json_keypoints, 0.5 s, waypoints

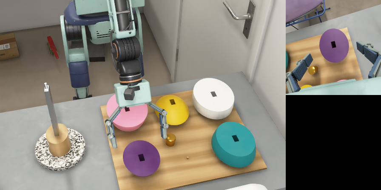R 712 -5 104, 56 0 -83, 0 -100 0, 138. Base. Camera 1441 -178 1065, -68 17 -71, 24 97 0
{"arm": {"points": [645.6, -4.9, 203.4, 712.5, 74.4, 104.0, 712.5, -83.6, 103.5]}, "base": [0.0, 0.0, 0.000]}

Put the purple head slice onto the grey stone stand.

{"arm": {"points": [648.5, -6.8, 199.9, 716.5, 69.1, 101.3, 716.5, -81.9, 100.8]}}
